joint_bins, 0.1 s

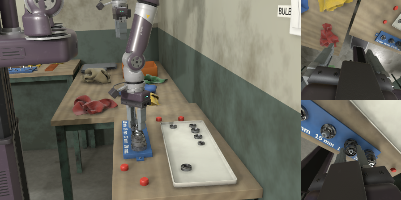R joints -3 62 17 117 0 -17 -32, 317 -175 68, 0 0 -100, 58 -81 0, 34. L joints 11 3 31 112 0 33 -11, 360 250 332, 0 0 -100, 0 -100 0, 94. Torso joints 919. Base. Camera 82 -1241 473, 25 93 -28, 96 -27 -4

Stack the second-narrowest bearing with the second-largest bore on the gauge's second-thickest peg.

128 130 128 126 128 128 128 59 128 128 128 128 128 128 128 255 128 128 128 128
